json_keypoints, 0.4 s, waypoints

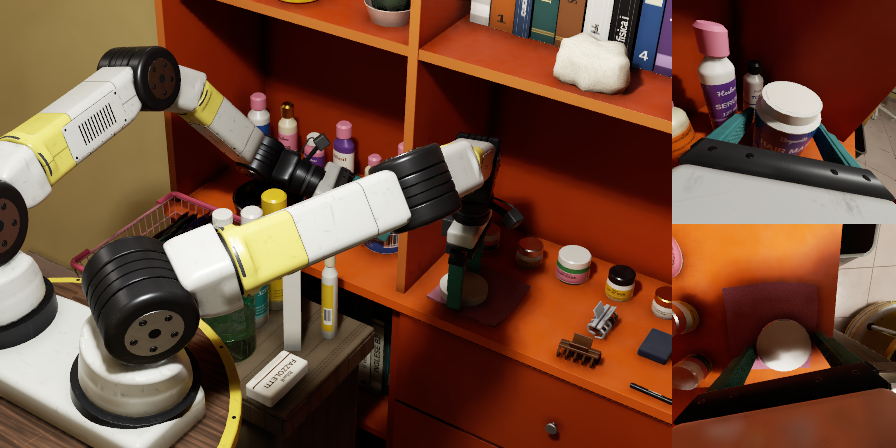R 747 -281 755, 0 1 -100, -98 -18 -1, 99. L 807 -86 787, 34 -86 -38, -93 -37 0, 98. Camera -690 -947 1954, 69 45 -57, 55 -83 1
{"right": {"points": [746.7, -281.5, 874.9, 806.1, -270.4, 755.2, 688.5, -291.4, 754.5]}, "left": {"points": [766.2, 17.6, 832.4, 752.6, -107.5, 787.4, 862.1, -63.9, 787.4]}}

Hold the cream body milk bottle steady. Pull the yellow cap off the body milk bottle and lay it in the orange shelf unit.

{"right": {"points": [746.6, -282.4, 886.2, 805.9, -271.5, 766.5, 688.2, -292.0, 765.9]}, "left": {"points": [764.8, 22.1, 842.2, 749.1, -103.8, 797.1, 862.8, -58.5, 797.2]}}
